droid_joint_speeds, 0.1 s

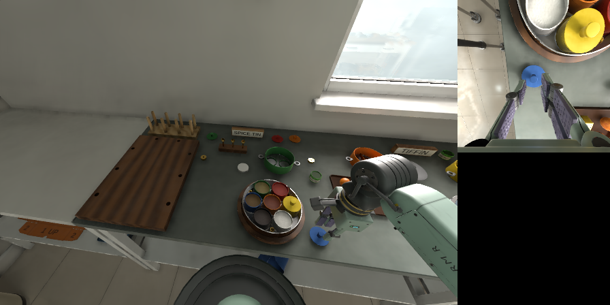R joints 112 95 -79 135 -79 94 -67, 465 -235 61, 0 0 -100, 100 0 0, 28. Torso joints 619. Base. Camera 237 12 552, 70 10 -70, 14 -99 0

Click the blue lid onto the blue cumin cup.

[0.01, -0.08, -0.19, 0.05, -0.20, -0.09, 0.01, 0.77, 0.001, 0.000, 0.000, 0.00]
